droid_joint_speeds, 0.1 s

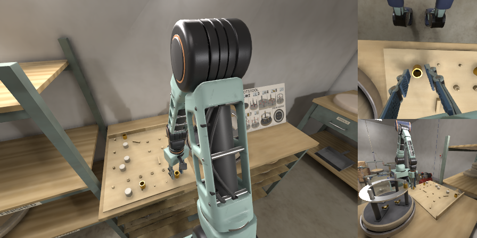R joints -2 21 -3 134 2 24 -20, 370 -3 44, 0 0 -100, -30 95 0, 42. Torso joints 350. Base. Camera 2 108 679, 75 -25 -61, -31 -95 0

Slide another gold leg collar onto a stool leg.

[0.00, 0.00, 0.00, 0.00, 0.00, 0.00, 0.00, 0.99, 0.000, 0.000, 0.000, 0.00]
